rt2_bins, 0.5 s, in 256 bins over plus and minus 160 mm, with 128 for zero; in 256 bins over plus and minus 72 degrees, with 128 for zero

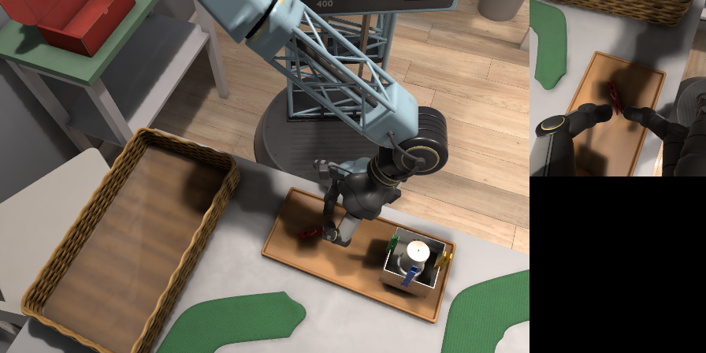R 628 -63 50, 10 -50 -86, -99 5 -14, 15, tips 0 -20 158, 30 124 157, 0 19 161, -30 125 157. Camera 1000 -106 889, -49 -9 -87, -3 100 -9

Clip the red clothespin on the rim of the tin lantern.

0 127 133 118 115 149 156 229 128 128 128 128 128 128 128 128 128 128 128 128
